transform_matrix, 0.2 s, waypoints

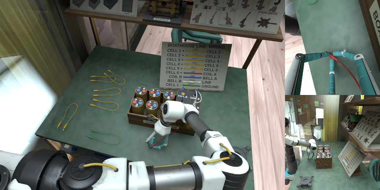R 356 -333 14, -21 26 -94, 59 -73 -34, 13, tips 0 -16 199, 11 1 200, -11 4 200. Base. Camera -65 -389 992, 60 14 -78, 19 -98 -3
matrix: 0.781 0.589 -0.209 0.356 0.625 -0.734 0.265 -0.333 0.002 -0.337 -0.941 0.014; gripper: 0.013; thumb: 0.000 -0.016 0.199; index: 0.011 0.001 0.200; middle: -0.011 0.004 0.200
base: 0.000 0.000 0.000

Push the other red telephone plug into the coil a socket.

matrix: 0.781 0.589 -0.209 0.355 0.625 -0.736 0.262 -0.334 0.000 -0.335 -0.942 0.012; gripper: 0.000; thumb: 0.000 -0.013 0.199; index: 0.004 0.006 0.198; middle: -0.006 0.002 0.199
